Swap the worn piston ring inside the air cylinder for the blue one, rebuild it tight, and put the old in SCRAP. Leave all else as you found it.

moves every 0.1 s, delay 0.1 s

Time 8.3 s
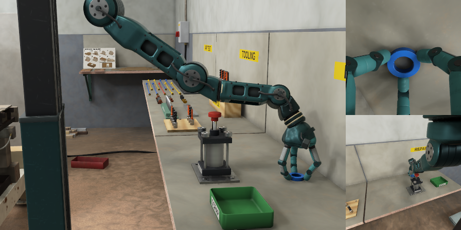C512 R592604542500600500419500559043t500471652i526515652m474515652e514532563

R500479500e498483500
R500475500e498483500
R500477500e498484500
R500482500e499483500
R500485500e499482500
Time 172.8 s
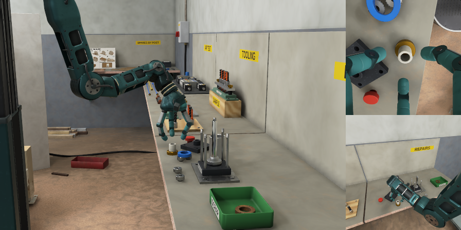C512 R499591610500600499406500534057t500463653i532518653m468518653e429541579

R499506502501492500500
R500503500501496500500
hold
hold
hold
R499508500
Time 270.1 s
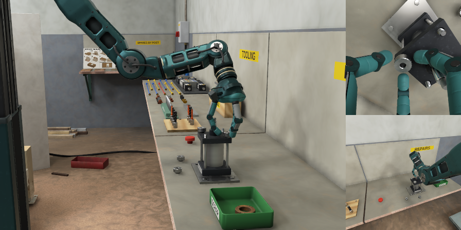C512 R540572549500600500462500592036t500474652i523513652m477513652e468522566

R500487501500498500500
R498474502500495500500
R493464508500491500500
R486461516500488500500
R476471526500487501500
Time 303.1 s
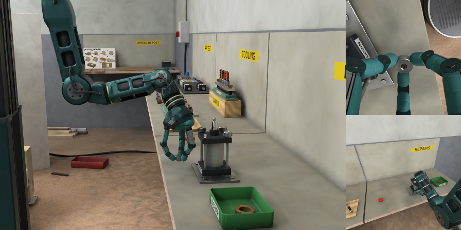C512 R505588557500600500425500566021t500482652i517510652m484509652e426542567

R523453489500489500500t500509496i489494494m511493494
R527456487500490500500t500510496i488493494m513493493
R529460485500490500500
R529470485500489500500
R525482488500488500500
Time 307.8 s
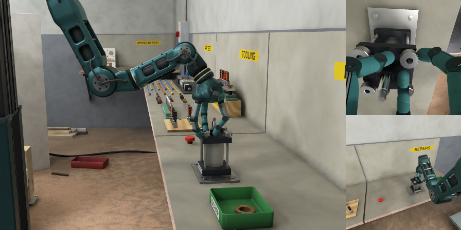C512 R524572551500600500407500538032t500476652i524514653m482511652e445536564

R488500495i496497499
R488500489i500500501
R487501482500500501500i502501501
R487502478t500507498
R493502479t500512497
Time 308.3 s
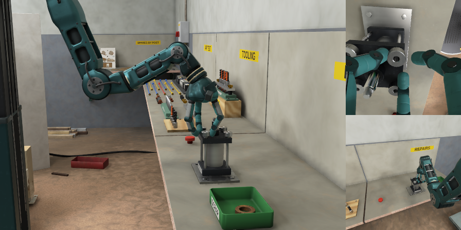C512 R519572547500600500407501537036t500468654i520511652m479512652e441538562

R504500484t500511497
R515499494t500503499
R521500502t500499501
R526499504t500497501
R528499502m506497498
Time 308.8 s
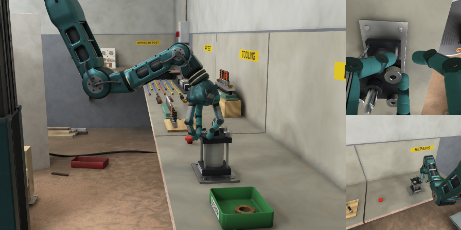C512 R522572543499600501407499537036t500478652i520512653m472516655e447535561

R515500506m510494497
R500500513m510494497
R494499517
R495500517
R493501516m499501501
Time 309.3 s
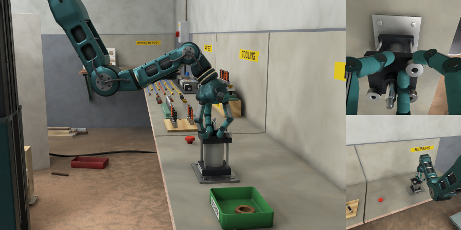C512 R527572547500600500407500538031t500476652i525514654m483510651e448535563

R491501514i494496498m497502501
R489500509i492495497
R487500502i491495497m497502501
R487500494
R488501488i499500500
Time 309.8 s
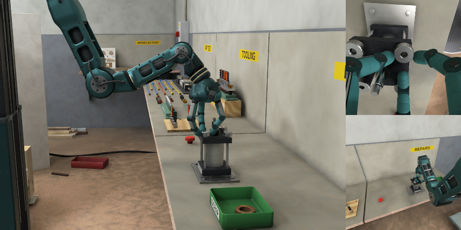C512 R521572552500600500407500538030t500475653i519511652m481511652e443537564

R488501482t500503499i502501501
R487501478t500507498
R493501478t500511497
R503500484t500511497
R515500494t500504499
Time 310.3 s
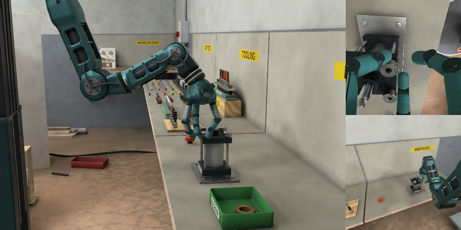C512 R518572542500600500407500538030t500477652i520512652m479512653e442537561

R520501502t500499501
R517499504
Rm505497498
Rt500499500m509495497
Rm511494496
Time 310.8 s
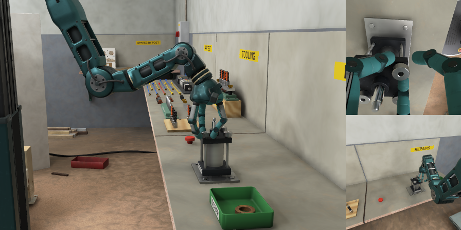C512 R523572543499600500407499537036t500477653i520512653m472516655e446536561

Rm512493496
R501499497m514492495
R508500497m515491495
R517500498m516491494
R513499503m517490494
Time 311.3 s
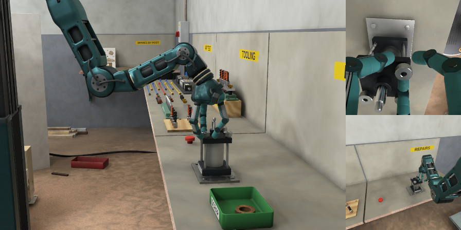C512 R525572544499600501407499538035t500477653i520512653m473516654e449534561

R501500510m516491493
R495500515
R496499516m505497498
R492500516m501500500
R488500515i494497498m497502502
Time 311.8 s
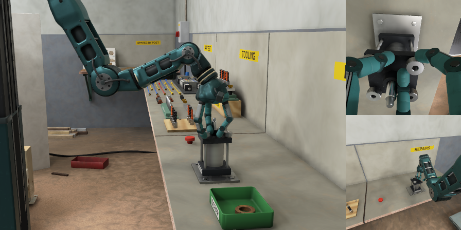C512 R527572548500600499407500538028t500477653i527516655m490506648e448535563

R487500512i491495497m495503503
R488500505i491495497m492505504
R489501496i495497498m492504503
R489501488i501500500
R488500482
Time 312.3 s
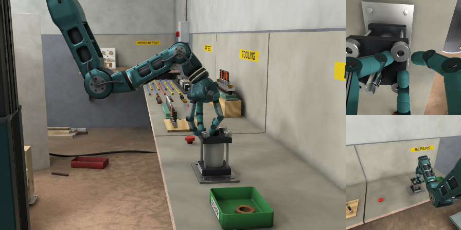C512 R521572552500600500407500537029t500474653i518510651m482511652e442537564

R486501477
R491502478t500510497
R501500483t500511496
R513499492t500504498
R520501501t500499500
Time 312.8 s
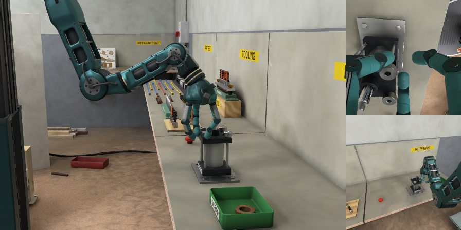C512 R519572542500600500407500538029t500478651i520512652m480512652e443537561

R525500504
R530499503t500498501
R519500505m509495498
R503501511m510494497
R495499516
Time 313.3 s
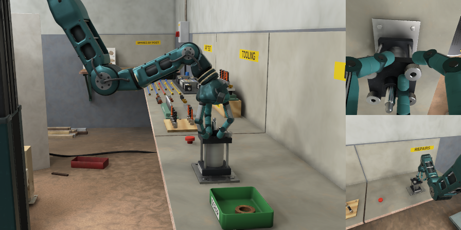C512 R528573544499600500407499538031t500476652i520512652m479512653e449534561

R495499518
R494500516
R491501514i494497499m498501501
R489501510i492495498m497502501
R488500504i491495498
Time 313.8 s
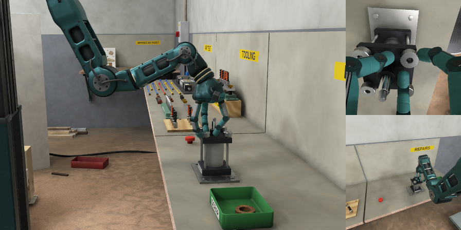C512 R524572551500600500407500538033t500476652i525515654m482511652e445536564

R487500496i493496497
R488500490i499500500
R488501483i502501500
R486502478t500506499
R491502478t500510497
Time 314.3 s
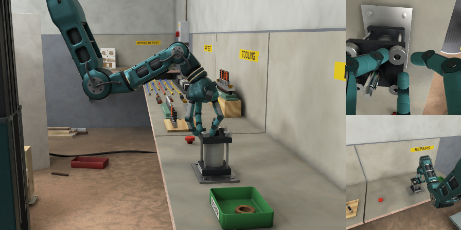C512 R520572548501600500407501537036t500468654i519511652m480512652e441538563

R501500482t500512497
R513499492t500506498
R520500502t500500501
R525500505t500497501
R530499502
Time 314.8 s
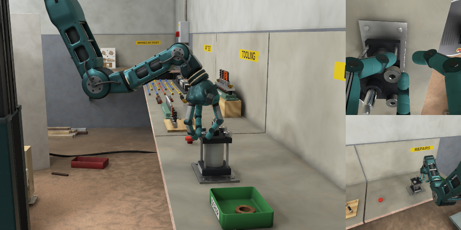C512 R521572543499600501407499537034t500478652i520512652m474515654e446535561

R519501504m509495497
R503501511m510494497
R495499516
R495499517
R492500510m498501501
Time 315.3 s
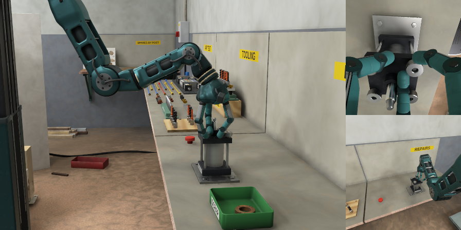C512 R527572547500600500407500538031t500476653i524514653m483510651e448535563

R488501500i495497499m497502501
R491501495500498500500i493496498
R496500496500495500500
Ri499499500
R500500499500498500500
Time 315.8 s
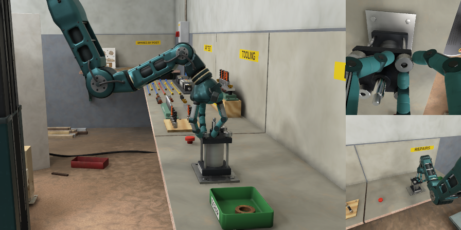C512 R523572547500600500406500534030t500476653i520511652m480511652e445536562

hold
Ri501500500
Rt500502500i498499500m501500501
Rt500505500i495497500m503498501
Rt500505500m504498500
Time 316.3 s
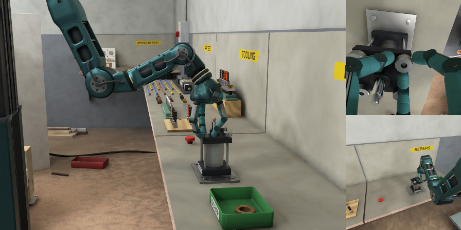C512 R523573547500600500406500533029t500477653i520511653m480511653e445536562

Rt500505500i498499500m505497500
Ri500500499m505497500
Rt500509496i487493494m512493494
R500500500t500519490i474485484m524486484
Rt500522487i470483480m527484480
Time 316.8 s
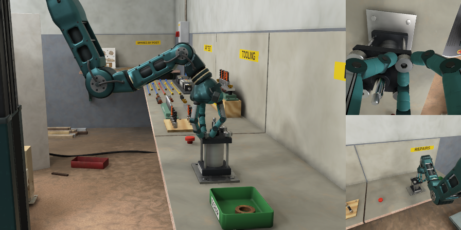C512 R523572547500600500406500533021t500482653i517510653m484509653e445536562

hold
R500499500500504500500i472484481
R500499500500509500500
R500499500500514500500
R500499500500517499500
